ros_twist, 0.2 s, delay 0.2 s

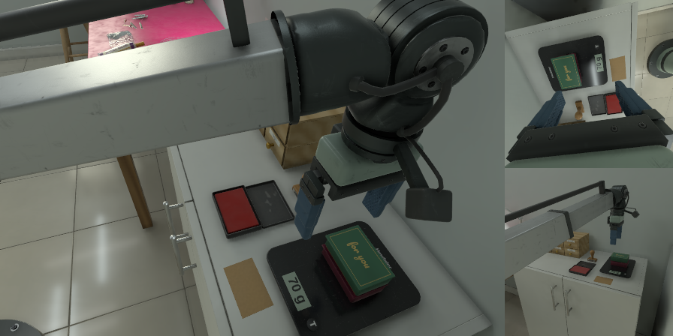R 861 487 192, 0 0 -100, -71 -71 0, 94. Camera 835 230 495, -26 66 -71, 91 41 6

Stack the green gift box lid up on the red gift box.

twist: {linear: {x: -0.002, y: -0.003, z: 0.002}, angular: {x: 0.00, y: 0.00, z: 0.00}}
gripper: {position: 0.094}
